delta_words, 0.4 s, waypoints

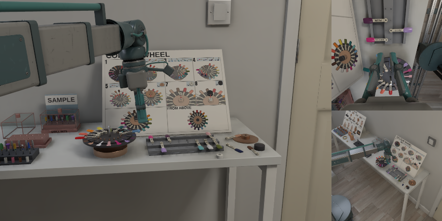R -70 228 816, 11 99 2, 15 0 -99, 13. Base. Camera 323, 0 25 97, 100 1 0

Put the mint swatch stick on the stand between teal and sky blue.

R right 78 down 4 near 6 tipaway 1 cw 47 tipleft 3
